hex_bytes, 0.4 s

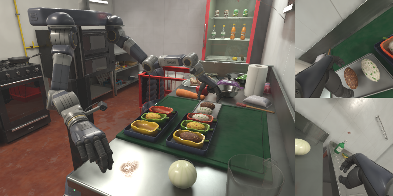R -120 357 436, 32 86 -39, 54 -50 -68, 14, tips 15 32 124, 24 62 125, 6 61 125, -10 40 66, -21 39 60. L 335 384 1023, 0 100 1, -94 0 33, 83, tips 15 2 124, 24 -96 125, 6 -96 125, -10 -40 66, -21 -39 59. Base. Camera 1350, 0 35 94, 100 1 0

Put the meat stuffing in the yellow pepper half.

800800800800800800D9B8008008008008008008008008008008008008008008008077F89B78008008000DF8008138008007F38008007ED800800800800800800800800800800
